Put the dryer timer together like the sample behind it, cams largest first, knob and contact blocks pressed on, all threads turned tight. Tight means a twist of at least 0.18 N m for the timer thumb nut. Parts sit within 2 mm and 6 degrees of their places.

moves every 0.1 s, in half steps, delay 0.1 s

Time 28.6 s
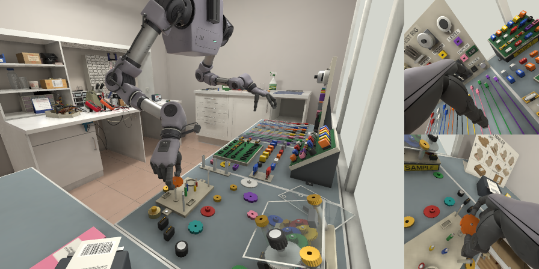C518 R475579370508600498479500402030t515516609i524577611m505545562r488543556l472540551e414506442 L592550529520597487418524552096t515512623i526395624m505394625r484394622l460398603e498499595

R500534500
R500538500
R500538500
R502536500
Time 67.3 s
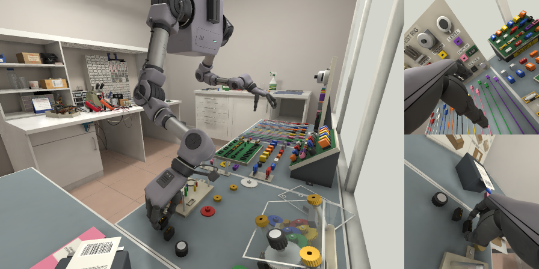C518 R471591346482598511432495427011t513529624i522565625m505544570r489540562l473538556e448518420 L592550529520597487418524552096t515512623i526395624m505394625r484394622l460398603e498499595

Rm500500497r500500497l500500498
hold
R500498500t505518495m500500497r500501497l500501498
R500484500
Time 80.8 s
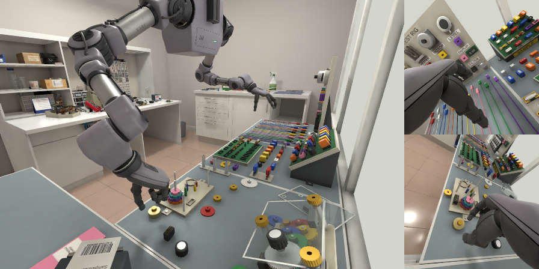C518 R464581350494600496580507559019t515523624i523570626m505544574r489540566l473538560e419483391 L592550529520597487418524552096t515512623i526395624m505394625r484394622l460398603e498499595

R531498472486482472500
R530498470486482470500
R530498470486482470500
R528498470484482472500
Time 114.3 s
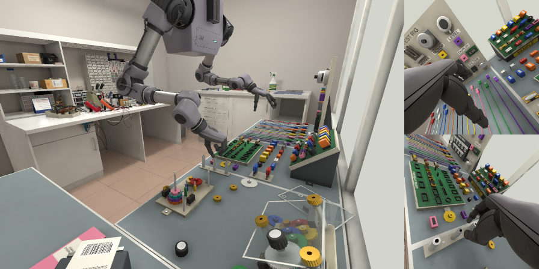C518 R515575422511599509598488515007t515531624i522562626m505543574r489540566l473538559e424512458 L592550528520597487418524552096t515512623i526395624m505394625r484394622l460398603e497499595

R539502555504490498500
R522518533502492500500
R512536517
R505534505
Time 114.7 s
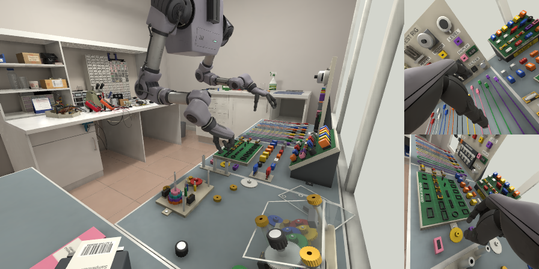C518 R522579431511599511597487521007t515531624i522562626m505543574r489540566l473538559e434515468 L592550529520597487418524552096t515512623i526395624m505394625r484394622l460398603e498499595

R500516500
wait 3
R500500500
hold
hold
R500520500502500498500
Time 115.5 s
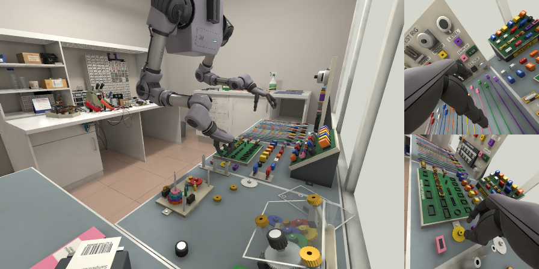C518 R522581431511599511597487521007t515531624i522562626m505543574r489540566l473538559e434515468 L592550529520597487418524552096t515512623i526395624m505394625r484394622l460398603e498499595

R500538500
R500540500
R500534500502500500500
R500526500
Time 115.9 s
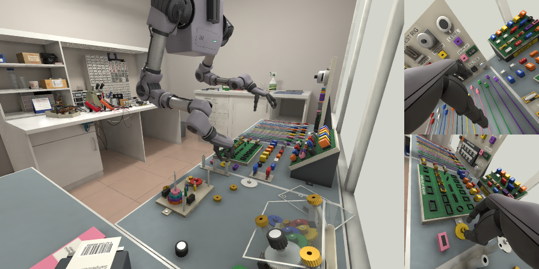C518 R522588431512598512597486520007t515531624i522562626m505543574r489540566l473538559e435516465 L592550529520597487418524552096t515512623i526395624m505394625r484394622l460398603e498499595

R500520498
R500512500
hold
hold
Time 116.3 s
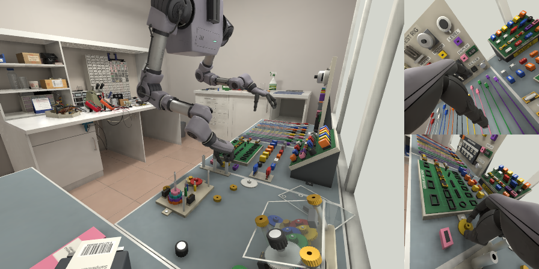C518 R522592431512598513597485520007t515530624i522562626m505543574r489540566l473538559e436517464 L592550529520597487418524552096t515512623i526395624m505394625r484394622l460398603e498499595

Ri500498500
Rt500504500i500495500
Ri500494500
Rt500499500i500496500
Rt501504499i500495498
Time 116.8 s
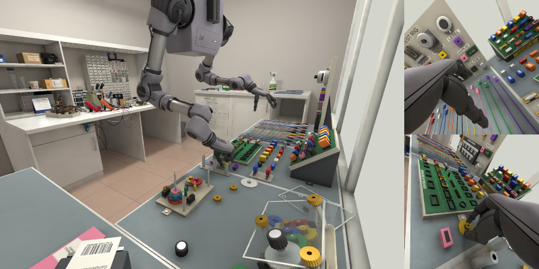C518 R522592431512598513597485520006t515531625i522560627m505543574r489540566l473538559e436517464 L592550528520597487418524552096t515512623i526395624m505394625r484394622l460398603e498499595

Rt501509497i499491496m500500497r500501498l500500498
Rt501512497i499490496r500500497
Rm500500497l500500497
Rm500500497r500500497
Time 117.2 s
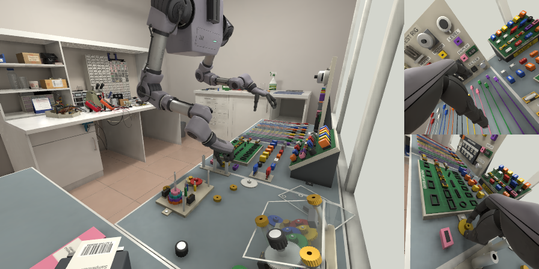C518 R522592431512598513597485520006t515530624i521559625m505543571r489540564l473538557e436517464 L592550529520597487418524552096t515512623i526395624m505394625r484394622l460398603e498499595

Rm500500497r500500497l500500498
Rm500500497l500500498
Rm500500497r500500497l500500498
R500500500
Rm500500497r500501497l500501498
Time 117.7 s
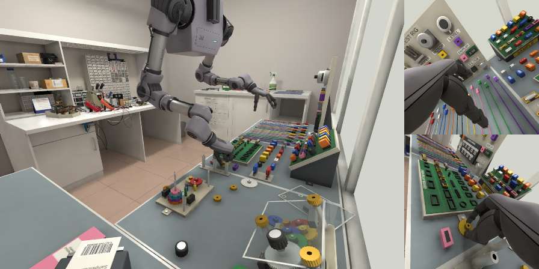C518 R522592431512598513597485520006t514531624i521559626m505544567r489540559l473538554e436517464 L592550529520597487418524552096t515512623i526395624m505394625r484394622l460398603e498499595

hold
hold
Rt502512497m500501498r500501499l500501498
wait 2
Rt501506499i499495499
Rt500499500i500499500m500499501r500499500l500499501
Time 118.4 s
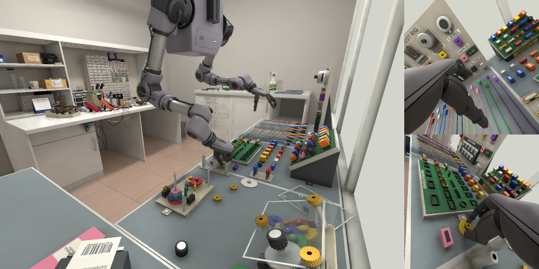C518 R522592431512598513597485520006t514531625i521559626m505545563r488542557l472539551e436517464 L592550529520597487418524552096t515512623i526395624m505394625r484394622l460398603e498499595

Ri500501500
R500500500t500499500
Rt500499500i500502500
Rt500498500
Ri500502500
Rt500498500
hold
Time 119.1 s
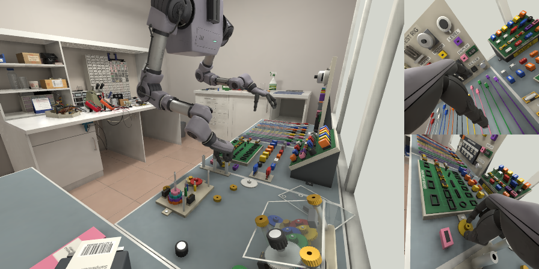C518 R522592431512598513597485520010t514528625i522562626m505544564r488541557l473538552e436517464 L592550529520597487418524552096t515512623i526395624m505394625r484394622l460398603e498499595

hold
R500498500
R500496500
Rt501504499i500498499m500500510r500499510l500499508
Rt502508498i500494498m500500509r500499508l500499507
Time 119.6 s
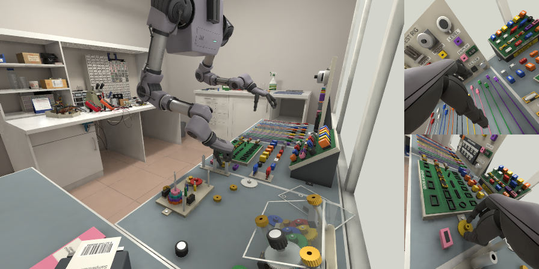C518 R522591431512598513597485520011t514527625i522562626m505544564r488541557l473538552e436517465 L592550529520597487418524552096t515512623i526395624m505394625r484394622l460398603e498499595

Rt501503500i500499500m500500508r500500508l500500506
R502504500t501502500i500499500
Rt501504499i500496499m500500499r500500499l500500499
R500502500t500500501i500502500m500500501r500500501l500500501
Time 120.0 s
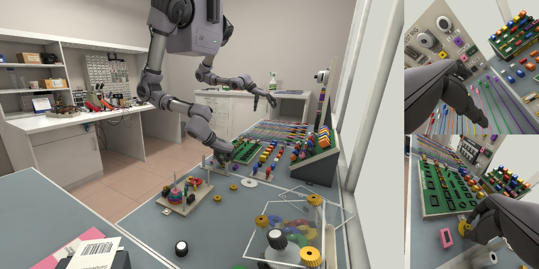C518 R522592431512598513597485520005t515532624i522559625m505543574r489540566l473538559e436517464 L592550529520597487418524552096t515512623i526395624m505394625r484394622l460398603e498499595

R500502502t499499501i500503501
Rt500501500i500499500m500500501r500500501l500500501
Rt500506498i499493498m500500498r500500498l500500498
Rt501508497i499490497m500500497r500500497
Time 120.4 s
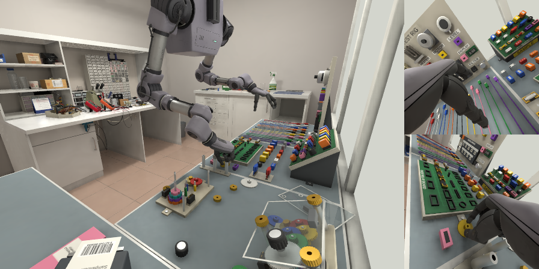C518 R522592431512598513597485520004t515533624i522561625m505543574r489540566l473538560e436517465 L592550528520597487418524552096t515512623i526395624m505394625r484394622l460398603e498499595

Rt500508497i499491497m500500497r500500497l500500497
Rt501508498m500500497r500500497l500500498
Rm500500497r500500497l500500498
Rm500500497r500500497l500500498
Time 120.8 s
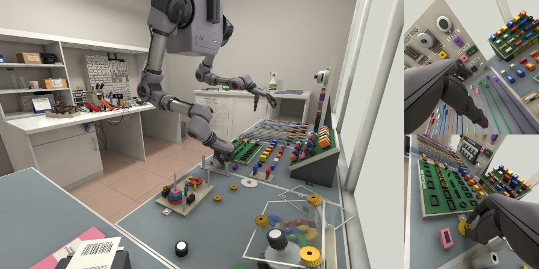C518 R522592431512598513597485520000t515535623i521557625m505543570r489540562l473538556e436517465 L592550529520597487418524552096t515512623i526395624m505394625r484394622l460398603e498499595

Rm500500497r500500497l500500498
hold
R500492500m500500497r500501497l500501498
R500474500
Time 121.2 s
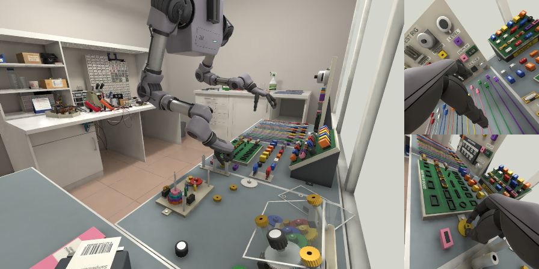C518 R522591431512598513597485520000t514535624i521557625m505543566r489540559l473538554e436517465 L592550529520597487418524552096t515512623i526395624m505394625r484394622l460398603e498499595

R498460498t502507498m500500497l500501498
R497454494m500501498r500501499l500501498
R495456491500502500500
R492464487500508500500
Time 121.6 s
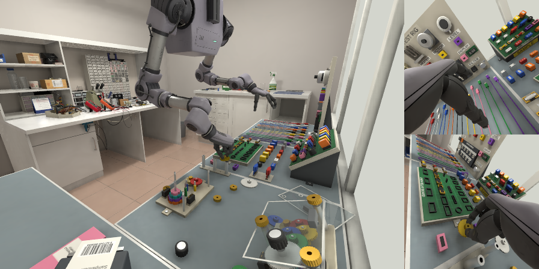C518 R521583430512598513597485520001t514535624i521557625m505544564r488542557l473539552e434516465 L592550529520597487418524552096t515512623i526395624m505394625r484394622l460398603e498499595

R485466478498514502500m500501499r500501499l500501499
R475462465499522504500
R467454450499530504500
R460448439497534504500
